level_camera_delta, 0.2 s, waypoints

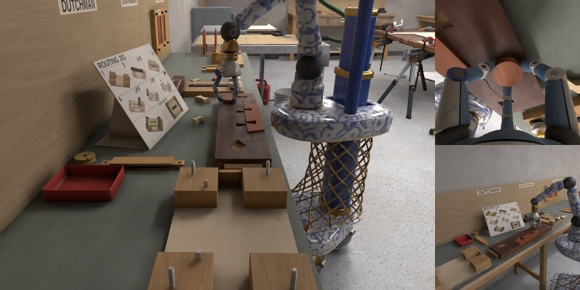R 44 380 1350, -1 100 -1, -47 0 88, 48, tips 0 -32 146, 28 16 146, -27 15 146. Base. Camera 444, 0 40 92, 100 1 0

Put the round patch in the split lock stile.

R500503500500498500485t500502499i497498499m503498499 B500500500
